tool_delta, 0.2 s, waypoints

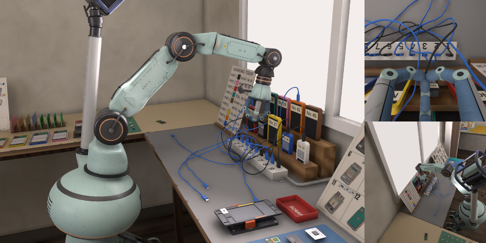R 268 387 1262, -23 97 -7, 22 12 97, 1, tips 0 -9 133, 7 6 133, -6 4 130. Base. Camera 515, -1 29 96, 100 4 0

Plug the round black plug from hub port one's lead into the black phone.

R485509483487479500499t500504497i494495495m502499499 B501500500
